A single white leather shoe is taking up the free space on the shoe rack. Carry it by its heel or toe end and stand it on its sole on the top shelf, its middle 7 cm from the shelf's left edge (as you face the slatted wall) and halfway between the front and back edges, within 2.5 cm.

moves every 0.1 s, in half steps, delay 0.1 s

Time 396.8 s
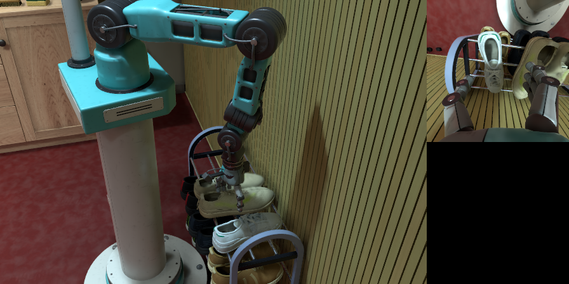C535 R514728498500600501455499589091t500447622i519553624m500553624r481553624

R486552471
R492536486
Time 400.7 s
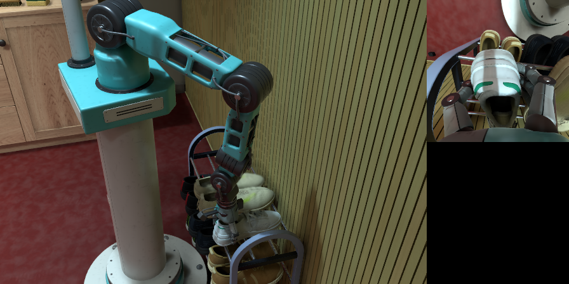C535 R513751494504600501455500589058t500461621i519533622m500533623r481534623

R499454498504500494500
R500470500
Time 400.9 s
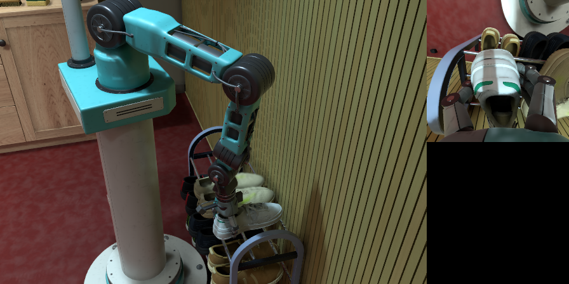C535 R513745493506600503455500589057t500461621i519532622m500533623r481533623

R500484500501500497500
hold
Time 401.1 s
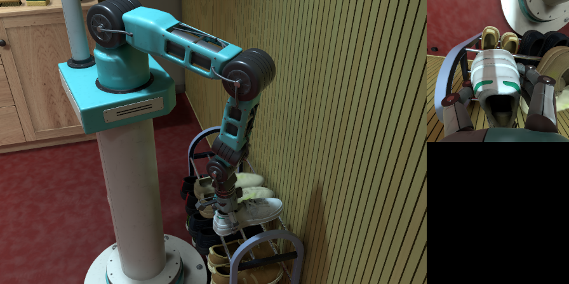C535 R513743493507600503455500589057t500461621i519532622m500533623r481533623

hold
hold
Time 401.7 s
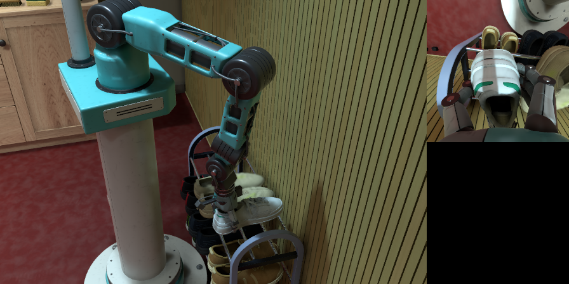C535 R512741494507600504455500589057t500461621i519532622m500533623r481533623

R490454548501502497500
R483464572502506499500
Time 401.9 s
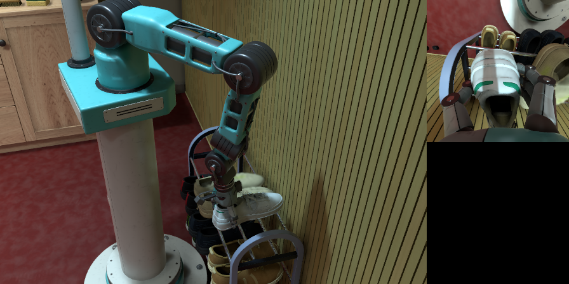C535 R512738496508600504455500589057t500461621i519532622m500533623r481533623

R477482590502506499500
R474492598501506497500
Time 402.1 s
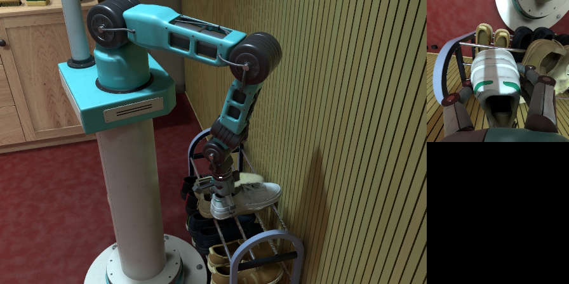C535 R509733506508600504458500591057t500461621i519532622m500533623r481533623

R475498600501508497500
R476500602501508497500
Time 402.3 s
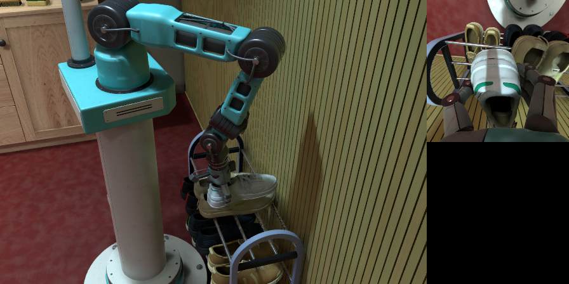C535 R507733517509600503460500592057t500461621i519532622m500533623r481533623

R476498602501508497500
R475498600502508499500
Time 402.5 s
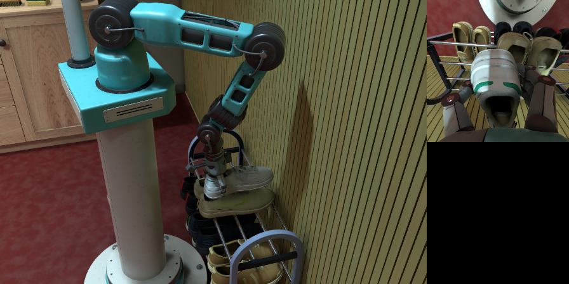C535 R504733529509600503463501593057t500461621i519532622m500533623r481533623

R475498600502508499500
R475498600501508497500
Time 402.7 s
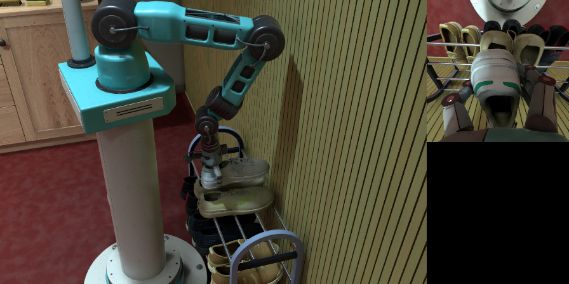C535 R501733539509600503466500594057t500461621i519532622m500533623r481533623

R475500600503508497500
R475500600502508499500
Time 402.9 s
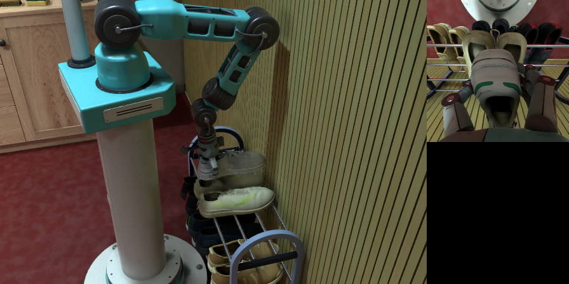C535 R498733551510599503468500595057t500461621i519532622m500533623r481533623

R476498602502508499500
R476498602501506497500i500485499
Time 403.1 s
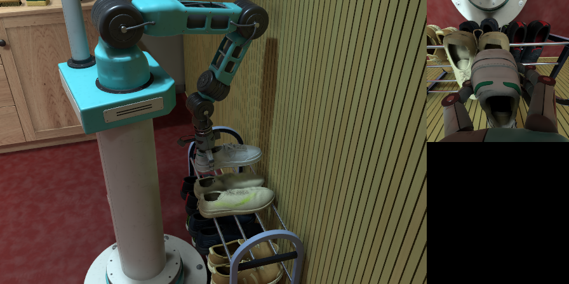C535 R496733562510599503471500596057t500461621i519532622m500533623r481533623

R475500600501504497500
R476512597
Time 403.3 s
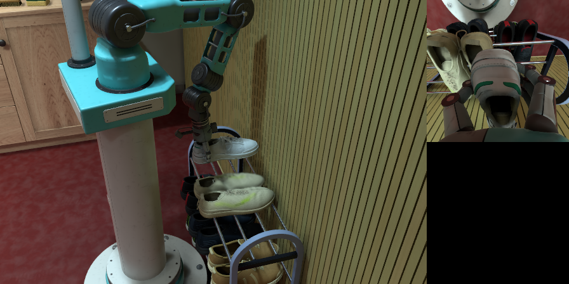C535 R493733573510599503473500596057t500461621i519532622m500533623r481533623

R478528592
R481552573
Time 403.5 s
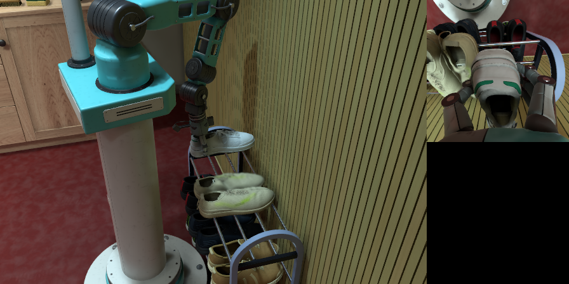C535 R490735583511599503474500596057t500461621i519532623m500533623r481533623

R486574554
R493582529
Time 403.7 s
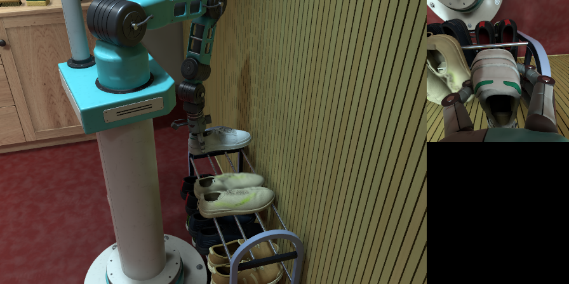C535 R489740589511599503474500596057t500461621i519532623m500533623r481533623

R497580512
R499564503
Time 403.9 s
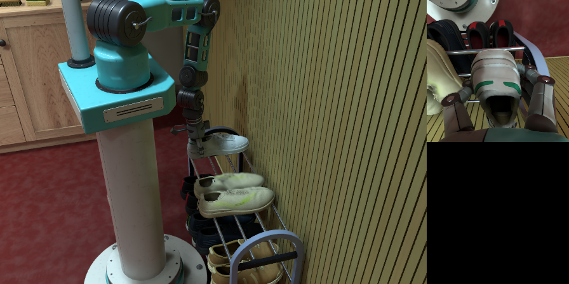C535 R488751593511599502474500596057t500461621i519532623m500533623r481533623

R500544500
R502528499
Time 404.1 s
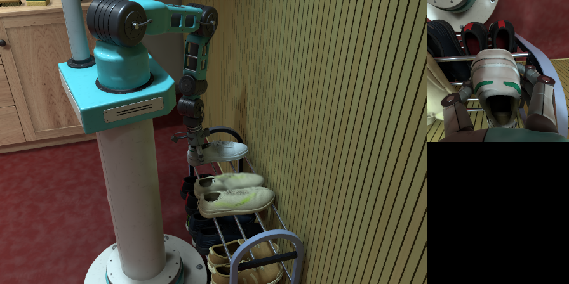C535 R488758594511599503474500596057t500461621i519532623m500533623r481533623

R500518500
R500508500
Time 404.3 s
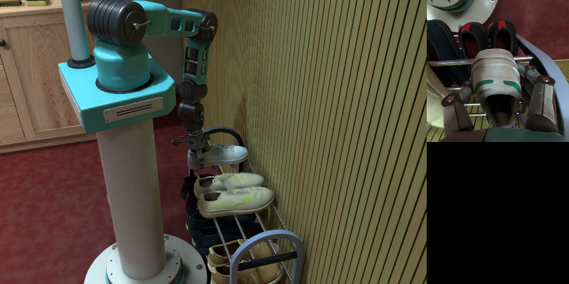C535 R488761594511599503474500596057t500461621i519532623m500533623r481533623

hold
hold
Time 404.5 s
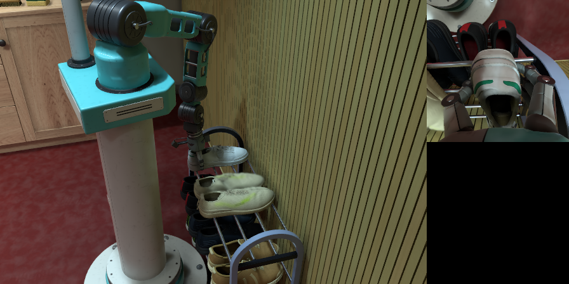C535 R488762594511599503474500596057t500461621i519532623m500533623r481533623

R500502500500502500500t500522497i500489499m500488499r500488498
Rt500507500i500496500m500496500r500496500
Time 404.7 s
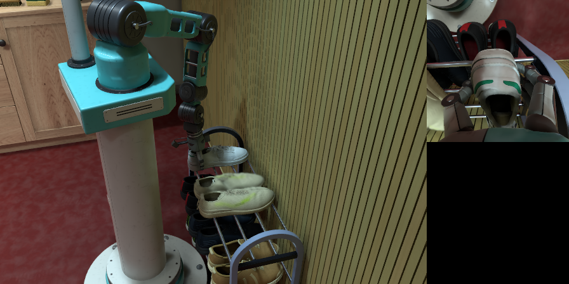C535 R488762594511599503474500597057t500461621i519532623m500533623r481533623

R500502500500500500500t500499500i500501500m500501500r500501500
hold
